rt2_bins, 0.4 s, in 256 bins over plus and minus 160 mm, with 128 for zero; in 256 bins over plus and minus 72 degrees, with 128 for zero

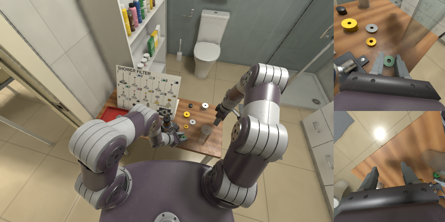R 432 -321 91, 0 0 -100, -77 64 0, 64. L 350 -106 19, 34 -72 -61, -91 -42 -1, 31. Base. Head 0 56. Camera 13 -2 811, 56 0 -83, 0 -100 0

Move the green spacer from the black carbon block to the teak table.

0 128 128 128 128 128 128 82 128 128 128 128 128 128 131 128 128 128 128 128
